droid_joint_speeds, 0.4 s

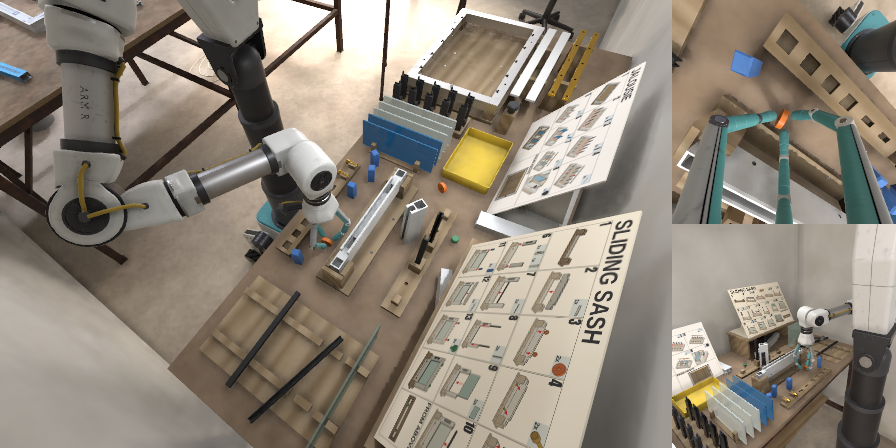R joints 20 53 -64 124 40 -83 -33, 354 -216 827, 0 1 -100, -12 99 1, 27, tips 0 -20 199, 17 10 200, -17 10 200. Torso joints 529. Base. Camera 626 -524 1590, -31 40 -86, 86 51 -7

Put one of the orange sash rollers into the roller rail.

[0.00, 0.00, 0.00, 0.00, 0.00, 0.01, 0.00, 0.91, 0.000, 0.012, 0.000, -0.012, -0.007, 0.000, 0.013, -0.006, -0.001, 0.000, 0.000, 0.000, 0.000]
